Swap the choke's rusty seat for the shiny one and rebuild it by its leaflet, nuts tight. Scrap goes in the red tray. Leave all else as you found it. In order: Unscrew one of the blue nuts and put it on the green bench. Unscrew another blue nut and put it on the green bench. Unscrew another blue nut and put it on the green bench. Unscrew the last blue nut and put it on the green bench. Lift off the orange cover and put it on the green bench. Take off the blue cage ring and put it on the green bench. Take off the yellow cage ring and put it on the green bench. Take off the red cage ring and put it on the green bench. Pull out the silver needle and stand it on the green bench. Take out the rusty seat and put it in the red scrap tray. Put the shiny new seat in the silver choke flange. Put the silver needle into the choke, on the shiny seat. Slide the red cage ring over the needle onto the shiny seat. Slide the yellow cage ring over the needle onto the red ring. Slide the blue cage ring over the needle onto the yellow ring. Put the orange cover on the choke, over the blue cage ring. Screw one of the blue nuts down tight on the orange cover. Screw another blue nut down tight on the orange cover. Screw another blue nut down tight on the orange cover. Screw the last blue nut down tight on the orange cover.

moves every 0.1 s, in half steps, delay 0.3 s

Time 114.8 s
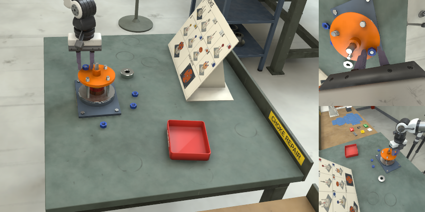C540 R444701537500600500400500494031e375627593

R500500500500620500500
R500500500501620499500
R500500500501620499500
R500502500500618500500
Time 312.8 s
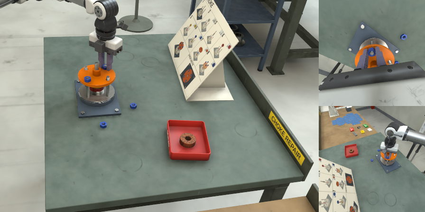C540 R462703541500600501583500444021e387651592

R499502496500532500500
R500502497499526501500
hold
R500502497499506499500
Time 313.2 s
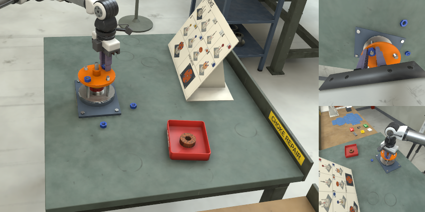C540 R462703541500600501557500418022e387651592

hold
hold
R500502497500502500510
hold
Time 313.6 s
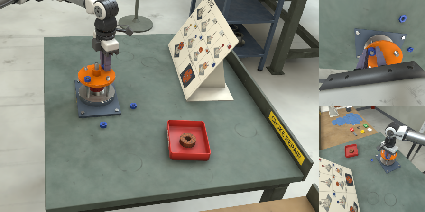C540 R461703541500600500552500415022e387651592

hold
hold
hold
hold
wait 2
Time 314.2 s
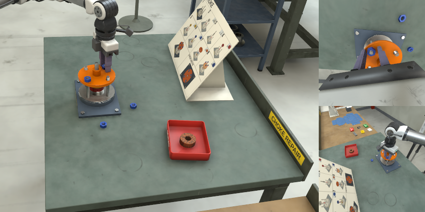C540 R461703540500600500551500414033e387651592

R500476500500498500500
R500448497500494500503
R502420479500474500500
R503414456499450501500
R507436422499432501500
R509468394500422500500
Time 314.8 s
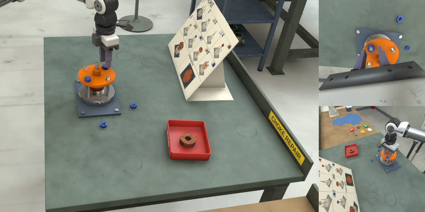C540 R461696540500600501555500416032e387649592

R509498380500418500500
R508520381500416500500
R508542387500416500500
R507560398500418500500
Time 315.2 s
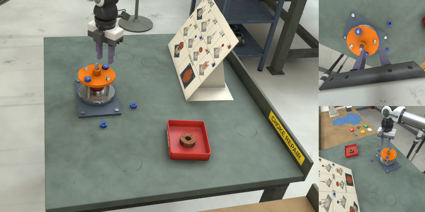C540 R463685519500600500592500460036e399637582

R506580418499424499500e547528457
R505594438499432499500
R502596460497446500500
R501584480497462500500
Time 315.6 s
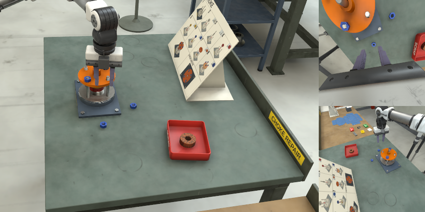C540 R464694499500600501599500511036e408637572

R500562492499476499500
R500542497500486500500
R499522499500494500500
hold
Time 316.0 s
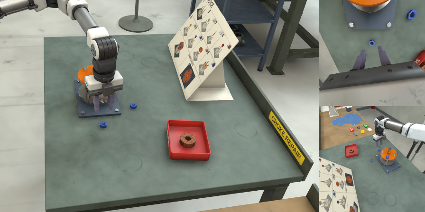C540 R465713492500600500589500545036e415645567

hold
hold
hold
R500518500
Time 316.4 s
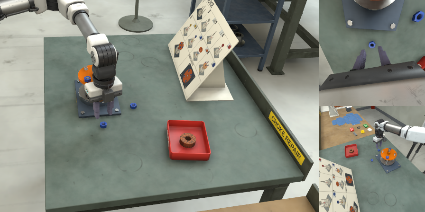C540 R465717491500600500587500549036e415647567

R500538500500502500500
R500546500
R500544500
R500536500
R500526500
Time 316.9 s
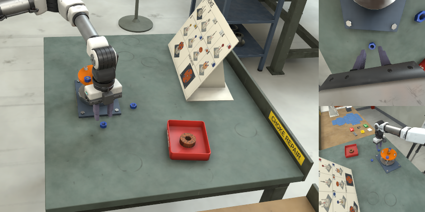C540 R465721492500600500587500549036e415649567

R500514500
hold
hold
R500498500500500500464
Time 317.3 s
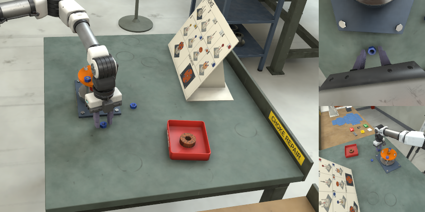C540 R465729492500600500588500548036e416653566

hold
hold
hold
hold
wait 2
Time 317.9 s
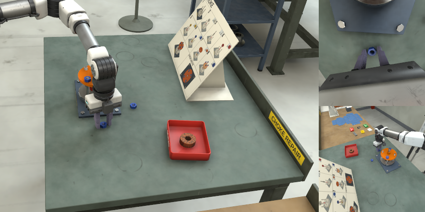C540 R465729492500600500588500548021e416653566

hold
R500474500500490500500
R500444503500476500500
R497412508500452500500
R494392514500430500500
R488386525500410500500
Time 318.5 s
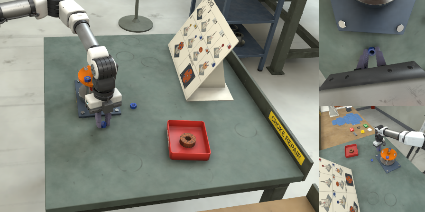C540 R465727492500600500586500551021e416652567

R483390538501396501500
R478406550500390503500
R475424556499388501500
R471442562500386500500e440456539
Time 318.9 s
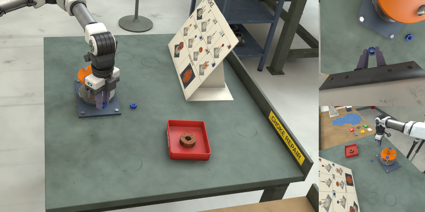C540 R463706495501600500553500585021e412640569

R467456568501386501500e443484544
R467468574500388503500e439490546
R466478578499388501500e436502548
R463486581500388500500e429500547
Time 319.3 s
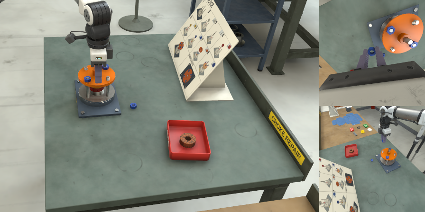C540 R457688508501600500465500594021e397627579

R463496581501388501500e425490539
R466508575501394501500e433508537
R470518565501404501500e443518533
R481526545500430500500
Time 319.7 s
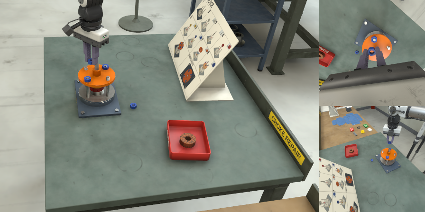C540 R450684525501600500407501538021e382626589

R489526524500456500500
R495516507500480500500
hold
hold
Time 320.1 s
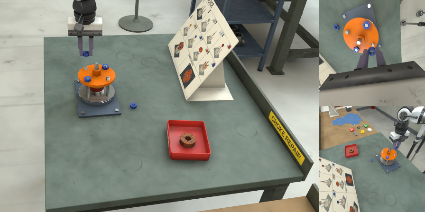C540 R445687536500600500402500481021e374629593

R500500500
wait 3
R500518500
R500534500
R500540500
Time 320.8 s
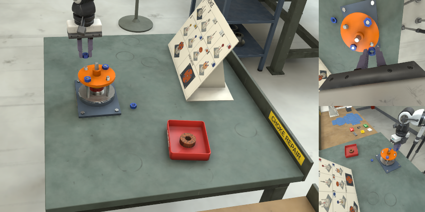C540 R444689537500600500404500473021e373629594

R500536500
R500528500
R500520500
R500516500
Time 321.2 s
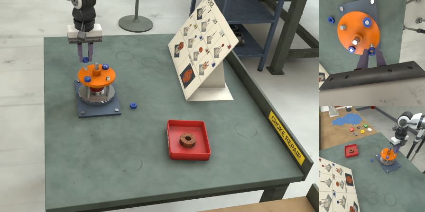C540 R444696537500600500404500473021e374632595

R500514500
hold
hold
R500502500500546500500
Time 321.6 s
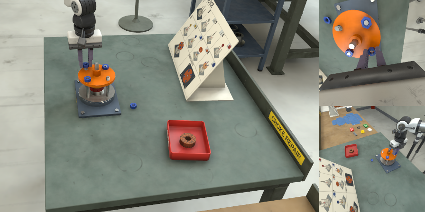C540 R444700537500600500404500473021e374633595

R500502500500592500500
R500502500500612500500e505532506
R500502500500614500500
R500502500500616500500
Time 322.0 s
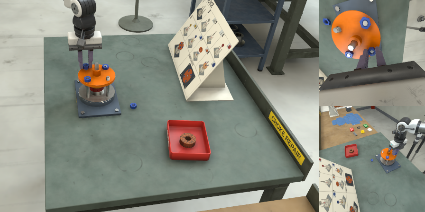C540 R444700537500600500401500485021e375634595

R500502500501616499500
R500502500501616499500
R500502500500616500500e501526504
R500502500500616500500
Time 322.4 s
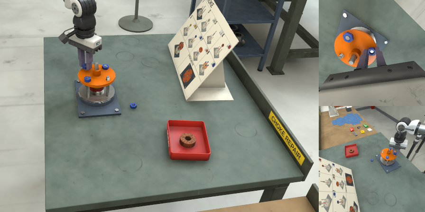C540 R444700537500600500428500570021e375641596

R500502500500616500500
R500502500500616500500
R500502500500616500500
R500502500500616500500
